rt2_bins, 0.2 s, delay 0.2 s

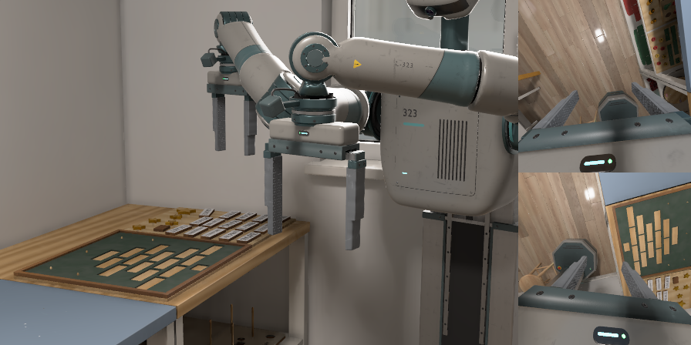R 328 -380 312, 0 0 -100, -12 -99 0, 84. L 709 94 272, 0 0 -100, 0 -100 0, 128. Camera 1659 752 572, -77 -61 -18, -62 78 0

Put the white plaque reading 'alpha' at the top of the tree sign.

0 105 91 101 127 127 58 173 128 128 128 128 128 128 0
